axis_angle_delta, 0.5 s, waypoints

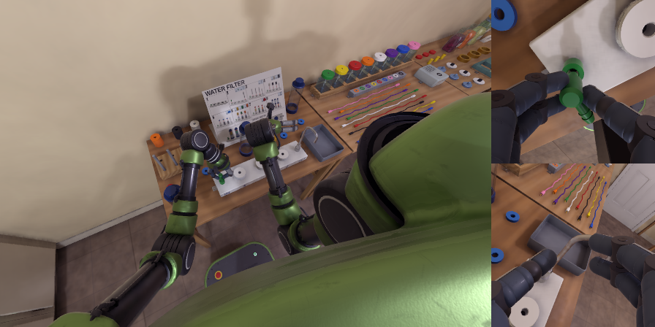R 467 -417 268, 7 -92 -39, -78 -29 55, 28, tips 0 -23 146, 12 22 147, -12 22 147. L 462 -98 105, 1 3 -100, -63 -78 -3, 9, tips 0 15 145, 12 -12 146, -12 -11 146. Base. Camera 93 -32 830, 45 -23 -87, -45 -89 0

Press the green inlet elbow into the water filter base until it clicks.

right position: 0.0 0.0 0.0; gripper: 2.8; thumb: 0.0 0.0 0.0; index: 0.0 0.0 0.0; middle: 0.0 0.0 0.0
left position: 0.1 0.0 -1.6; rotation: 0.83 -0.39 0.40 0.4; gripper: 0.0; thumb: 0.0 -1.4 -0.6; index: 0.0 1.2 -0.5; middle: 0.0 1.1 -0.4
base: 0.0 0.0 0.0
